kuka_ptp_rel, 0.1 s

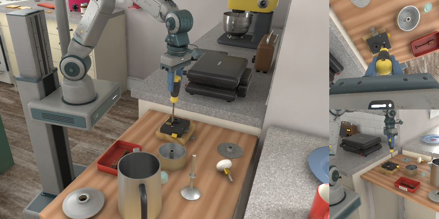R joints -14 25 -43 91 17 73 -6, 536 -148 1063, -3 1 -100, -43 -90 0, 31. Torso joints 481. Base. Camera 737 -1060 1493, -22 84 -49, 96 26 3

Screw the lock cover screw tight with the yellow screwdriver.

PTP_REL {A1 1.50, A2 -0.76, A3 2.50, A4 0.21, A5 -1.56, A6 -0.57, A7 -9.78}
GRIP(21.8)
